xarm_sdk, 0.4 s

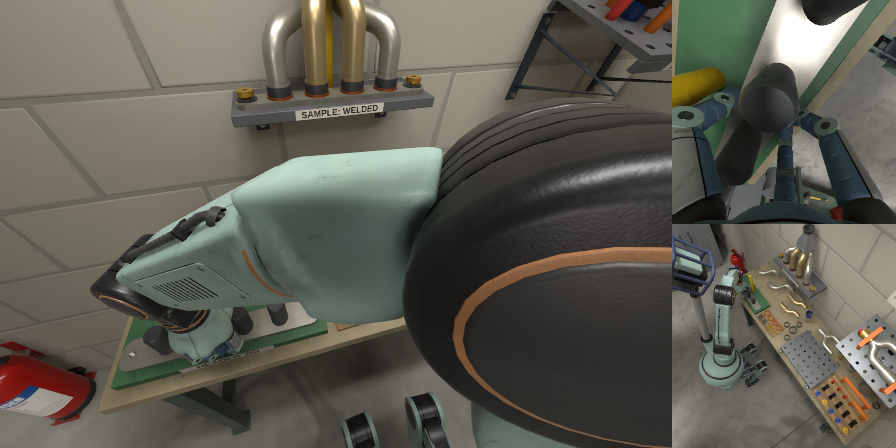R 313 352 794, 5 -1 -100, -100 -1 -5, 33, tips 0 -60 146, 4 5 146, -5 5 146. Base. Head -14 45. Camera 99 190 1281, 69 -18 -70, -25 -97 0
arm.set_servo_cartesian([313.2, 351.8, 794.1, -176.9, -0.6, -89.2])
arm.set_gripper_position(200)
arm.move_thumb(0.0, -60.1, 146.1)
arm.move_index(4.2, 5.2, 145.8)
arm.move_middle(-5.2, 5.3, 145.7)
base.move(0.0, 0.0, 0.0)
head.move(-14.4, 44.6)

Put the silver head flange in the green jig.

arm.set_servo_cartesian([313.2, 351.8, 791.1, -176.9, -0.6, -89.2])
arm.set_gripper_position(260)
arm.move_thumb(0.0, -70.2, 145.1)
arm.move_index(13.2, 8.2, 145.8)
arm.move_middle(-14.2, 8.2, 145.7)
